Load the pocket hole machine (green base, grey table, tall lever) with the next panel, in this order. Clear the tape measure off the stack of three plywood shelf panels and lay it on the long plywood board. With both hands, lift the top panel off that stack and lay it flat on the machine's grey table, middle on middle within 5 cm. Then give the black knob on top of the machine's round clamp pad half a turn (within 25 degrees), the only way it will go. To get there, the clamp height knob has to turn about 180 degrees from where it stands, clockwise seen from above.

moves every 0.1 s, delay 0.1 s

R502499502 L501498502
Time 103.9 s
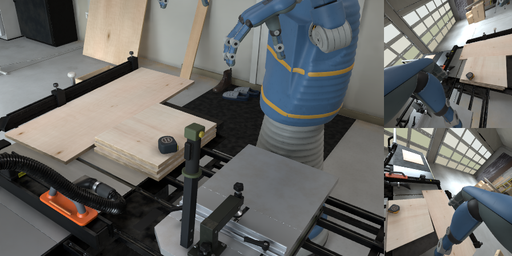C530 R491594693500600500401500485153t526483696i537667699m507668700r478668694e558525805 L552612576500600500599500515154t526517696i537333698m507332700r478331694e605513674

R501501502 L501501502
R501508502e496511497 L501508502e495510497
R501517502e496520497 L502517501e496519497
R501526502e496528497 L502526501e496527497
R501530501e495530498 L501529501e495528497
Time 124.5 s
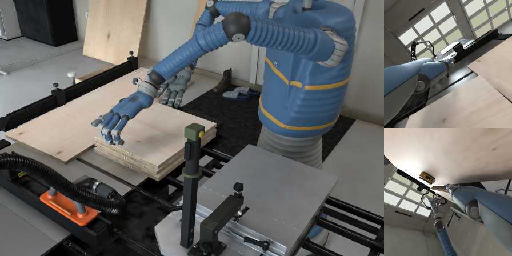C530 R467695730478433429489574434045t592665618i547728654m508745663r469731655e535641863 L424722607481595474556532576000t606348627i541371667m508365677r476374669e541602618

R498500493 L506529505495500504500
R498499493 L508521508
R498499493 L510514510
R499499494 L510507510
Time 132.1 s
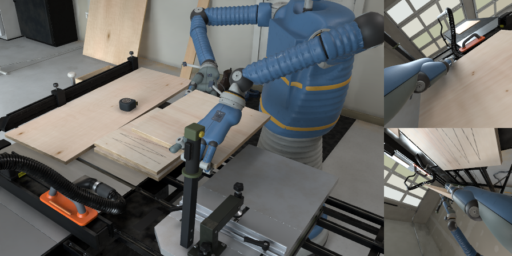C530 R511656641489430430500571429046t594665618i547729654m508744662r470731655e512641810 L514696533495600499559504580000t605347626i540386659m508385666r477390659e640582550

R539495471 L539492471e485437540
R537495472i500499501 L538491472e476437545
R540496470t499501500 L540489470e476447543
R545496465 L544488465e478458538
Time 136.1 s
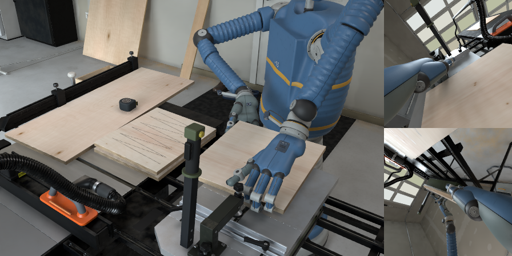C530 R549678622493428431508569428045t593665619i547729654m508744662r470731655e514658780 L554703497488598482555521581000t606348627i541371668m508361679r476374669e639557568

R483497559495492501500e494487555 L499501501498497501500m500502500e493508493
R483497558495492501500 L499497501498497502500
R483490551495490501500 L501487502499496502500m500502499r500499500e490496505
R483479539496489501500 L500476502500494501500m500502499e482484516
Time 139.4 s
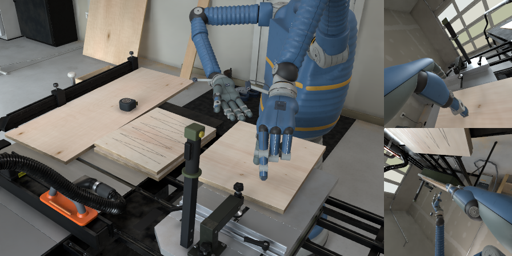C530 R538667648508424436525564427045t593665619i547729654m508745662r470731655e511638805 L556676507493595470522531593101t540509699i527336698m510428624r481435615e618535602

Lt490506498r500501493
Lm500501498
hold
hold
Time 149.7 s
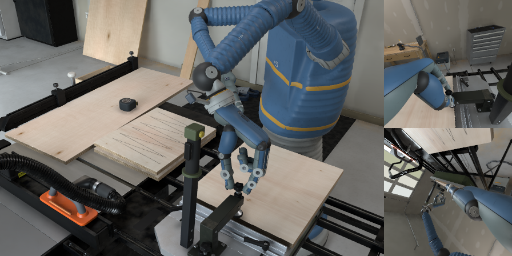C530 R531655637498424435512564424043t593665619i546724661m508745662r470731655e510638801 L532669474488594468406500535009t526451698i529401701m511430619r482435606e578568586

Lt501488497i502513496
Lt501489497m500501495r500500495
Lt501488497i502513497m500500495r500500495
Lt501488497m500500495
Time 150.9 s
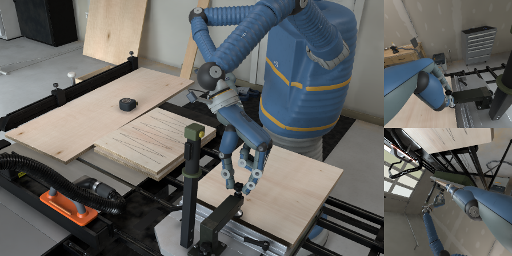C530 R531655637498424435512564424043t593665619i546724661m508745662r470731655e510638801 L532669474484594470412501548007t526449698i529403700m511429603r482432591e582563588

L503497501500519500500e519487495
L502497501501519500500
L502497500501519499500
L502497501501520500500
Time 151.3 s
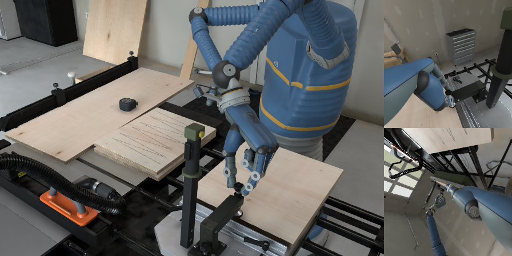C530 R531655637498424435512564424043t593665619i546724661m508745662r470731655e510638801 L532669473478594475426500568008t526449698i529403700m511429602r482431591e591556587

L502497501501520499500
L501497501501519499500
L501497501501519498500e522500485
L501497501501519498500
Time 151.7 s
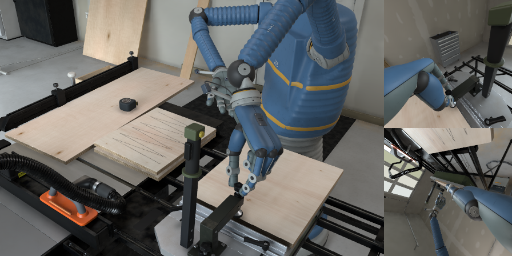C530 R531655637498424435512564424043t593665619i546724661m508745662r470731655e510638801 L532669473474595482445501584008t526449698i529402700m511429602r482431591e600552586

L501497501502520497500
L500497500502520497500
R501498501 L500497501502520497500
L500497501501519497500
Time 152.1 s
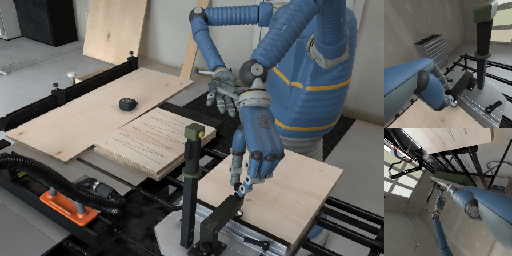C530 R531655637498424435512564424043t593665619i546724661m508745662r470731655e510638801 L532669473475596491468500595008t527449698i529402701m511429602r482431591e610552580

L500497501501519496500e525512476
L499498501501519496500
L499498501501520496500
L499498501500520496500
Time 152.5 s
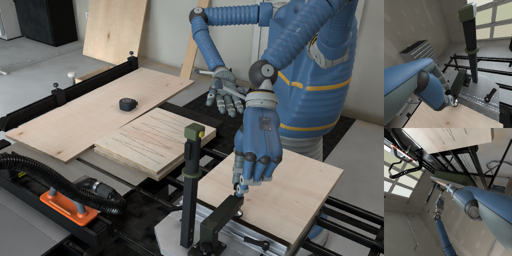C530 R531655637498424435512564425043t593665619i546724661m508745662r470731655e510638801 L532669473480598498491500600007t526449698i529402701m511429602r482431591e620554574

L499498502500520495500
L499498502500519494500
L499498502500520494500t503489497m500499499e510517483
L499498502499520494500e505514487
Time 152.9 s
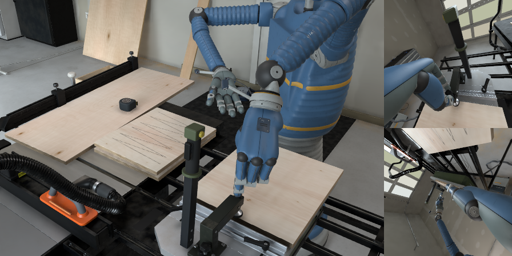C530 R531655637498424435512564425043t593665619i546724661m508745662r470731655e510638801 L532669473487599502516500599008t526449698i529402701m511428602r482431591e628558568

L499498503498520495500e502512489
L499498503498519495500e502513489
L499498503498519495500e502514488
L499498504497519494500
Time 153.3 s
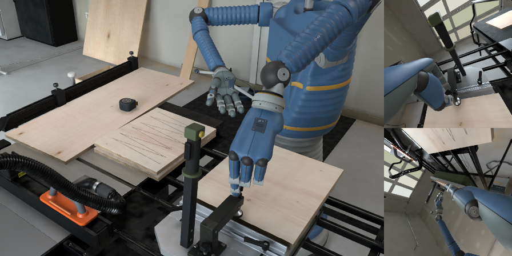C530 R531655637498424435512564424043t593665619i546724661m508745662r470731655e510638801 L531669473495600502540500592008t527449698i529402701m511428601r482431591e630560566

L499498504497520494500e505517485
L500498504497520495500e504517486
L500499504497520495500e503516487
L500499505496519495500e502515489
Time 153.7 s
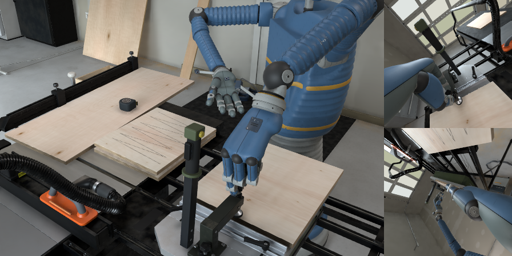C530 R530655637498424435512564425043t593665619i546724661m508745662r470731655e510638801 L531669473503600498562500579008t528449698i529402701m511428601r482431591e634563563

L500499505495519495500e502514489
L500499505495520496500e502515489
L501499505496520496500e503515488
L501499505496520497500e504517487
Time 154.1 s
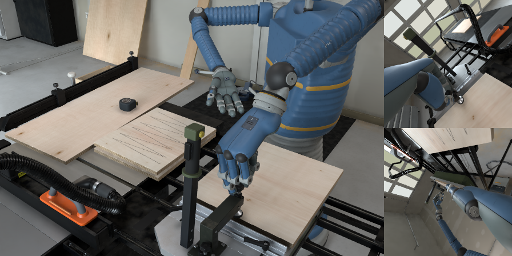C530 R531655637498424435512564424043t593665619i546724661m508745662r470731655e510638801 L531669473507599490579501561008t528449698i529402701m511428601r482431591e636565561

L502499505496519497500e506518486
L502499505495519497500e503516489
L502499505495519497500e499512492
L502499505496520498500e495509494
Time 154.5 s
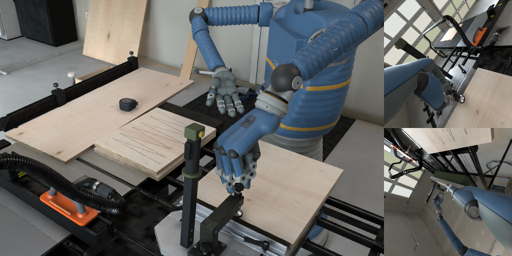C530 R531655637498424435512564424043t593665619i546724661m508745662r470731655e510638801 L531669473508598481592501540008t528449697i529402701m511428601r482431591e640567559

L503499504496520498500e493508495
L503499504496519498500e493508495
L503500504496519499500e493508495
L503500504496519499500e493509493
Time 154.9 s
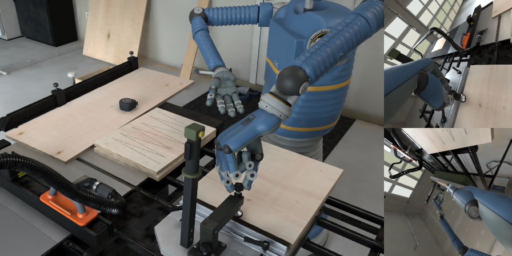C530 R530655637498424435512564424043t593665619i546724661m508745662r470731655e510638801 L531668474504596474599500516008t528449698i529402701m511428601r482431591e640568559

L504500503497520499500e492512492
L504499503497519499500t500490497i502514495e493514491
L503499503497519500500e494517490
L503499502497519500500e495519488
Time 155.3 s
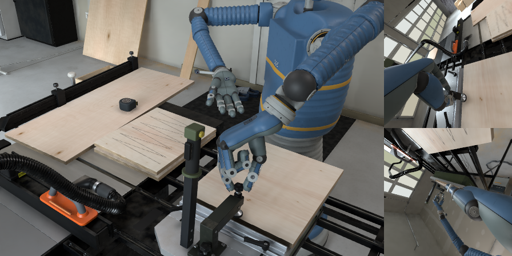C530 R530655637498424435512564424043t593665619i546724661m508745662r470731655e510638801 L531669474497595469600500492008t527449697i529403700m511428601r482431591e641570557

L504498502498520500500e495523486
L504498501498520500500e493525485
L504499501499519500500e488524487
L504499501499519500500e483523488
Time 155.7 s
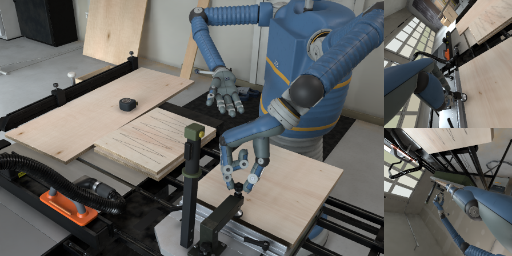C530 R531655637498424435512564425043t593665619i546724661m508745662r470731655e510638801 L531669474489594468594500467008t527449697i529403700m511428601r482431591e642576553

R501498502 L504498501499518500500e479522488
L503499501499516500500e480522489
L503499501500512500500
hold
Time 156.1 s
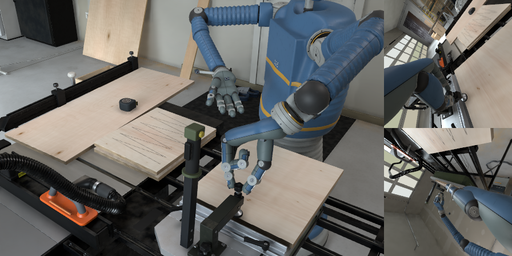C530 R531655637498424435512564424043t593665619i546724661m508745662r470731655e510638801 L531669474481594470585500448008t527450697i529403700m511428601r482431591e639581551

L502498501500502499500
L502498501
hold
hold
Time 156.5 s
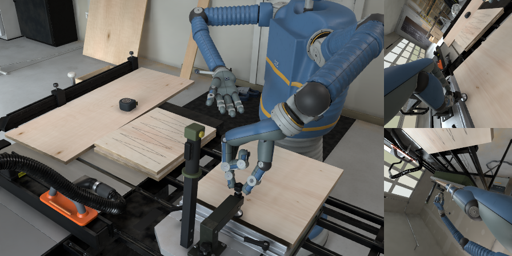C530 R530655637497424435512564424043t593665619i546724661m508745662r470731655e510638801 L531669474482594471584500446008t527449697i529403700m511428601r482431591e638582550

L502499501500500500500t500491498i501510497
Lt500497499i500503499
Lt500501500i500499500
Lt500502500i500498500
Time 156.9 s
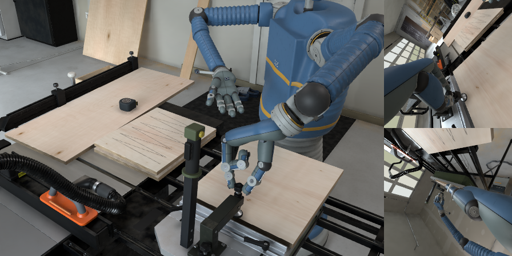C530 R531655637498424435512564424043t593665619i546724661m508745662r470731655e510638801 L532669474482594471584500446010t527450697i529401700m511428601r482431591e638582550

Lt500504500i500497500
Lt500505500i500497500
Lt500512500i498487499m500502508r500502507
Lt499519500i497478499m500501506r500504510
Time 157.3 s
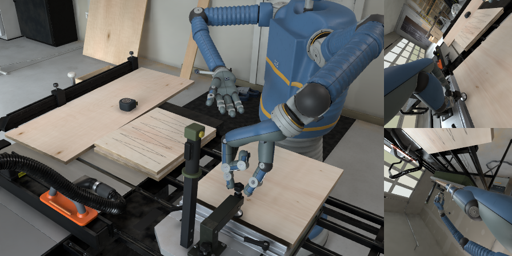C530 R531655637498424435512564424043t593665619i546724661m508745662r470731655e510638801 L532669473482594471584500446018t527456697i529396700m511428603r482432592e638582550

Lt500519501i498479500m499502511r500504511
Lm499500510r500501508
L501497503t500506500m499500509r500500506
Lm500500506
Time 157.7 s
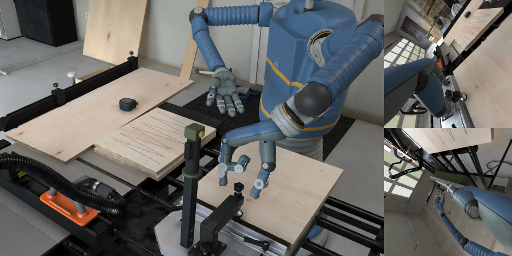C530 R531655637498424435512564424043t593665619i546724661m508745662r470731655e510638801 L532669473482594471584500446046t527475698i526375700m510430616r482435604e638582550

Lm500500504
Lr500500501
Lm500500501
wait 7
L502496503
L503490505
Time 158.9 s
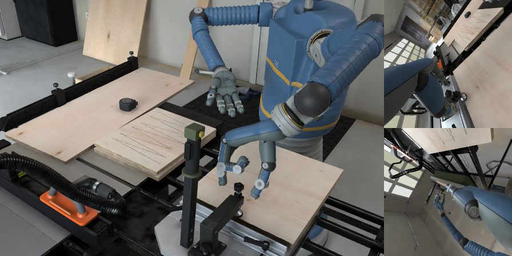C530 R530655637498424435512564424043t593665619i546724661m508745662r470731655e510638801 L532669474482594471584500446047t526475698i527375700m510430619r482435606e638582550

L505481508
L507470512500499500500e499486508
L509463516500496500500e497472516
L510461520500492500500e492457527
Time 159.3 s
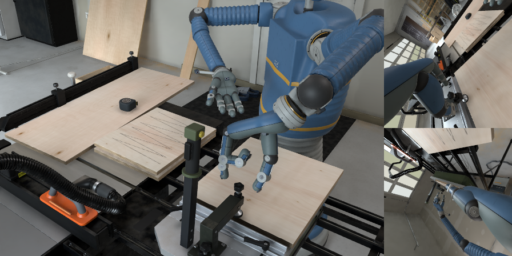C530 R531655637498424435512564424043t593665619i546724661m508745662r470731655e510638801 L533661476481594471585500448047t526475698i527375700m510430619r482435606e641575554

L512462522501488499500e484447538
L513465523501485499500e478445545
L513466522501483498500e474448548
L512470520501484498500e476459543
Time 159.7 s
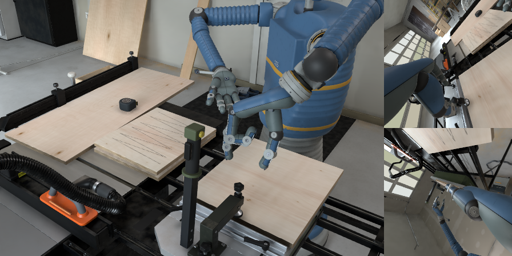C530 R530655637498424435512564424043t593665619i546724661m508745662r470731655e510638801 L537649484487594469593501463047t526475698i527375700m510430619r482435606e638554570

L510476515501488498500e479472532
L507485510501493499500e483487517
hold
L502498502
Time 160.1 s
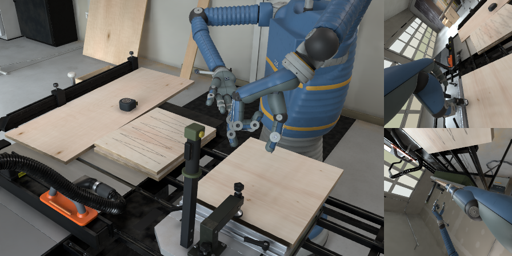C530 R531655637498424435512564424043t593665619i546724661m508745662r470731655e510638801 L540642487491594468597501475047t526476698i527375700m510430619r482435606e635545580

hold
hold
hold
hold
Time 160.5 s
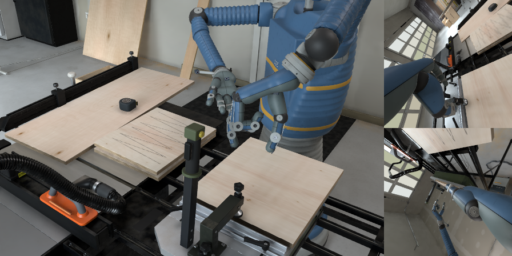C530 R531655637498424435512564424043t593665619i546724661m508745662r470731655e510638801 L540643487492594468597500475047t526475698i527375700m510430619r482435606e634545580

hold
L501497502
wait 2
L501498503
hold
L501498502
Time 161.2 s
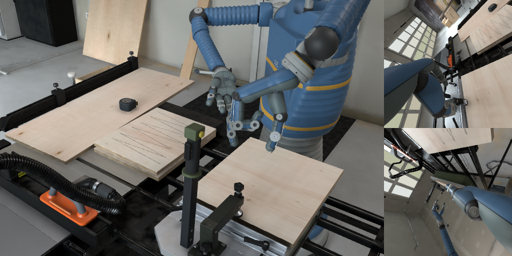C530 R530655637498424435512564424043t593665619i546724661m508745662r470731655e510638801 L540643488492594468597500475047t526475698i527375700m510430619r482435606e634545581

hold
hold
hold
hold
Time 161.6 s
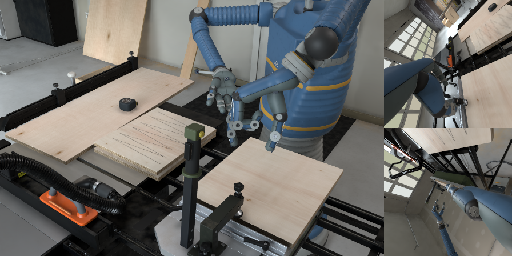C530 R530655637498424435512564424043t593665619i546724661m508745662r470731655e510638801 L540643488492594468597500475047t526475698i527375700m510430619r482435606e634545581

hold
hold
hold
hold
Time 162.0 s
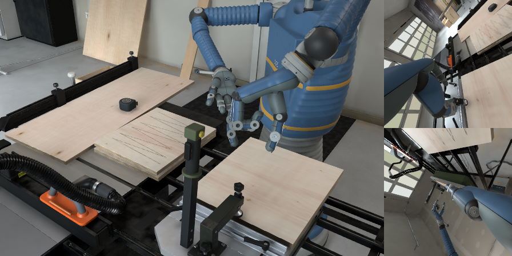C530 R531655637498424435512564424043t593665619i546724661m508745662r470731655e510638801 L540643488492594468597500475047t526475698i527375700m510430619r482435606e634545581

done
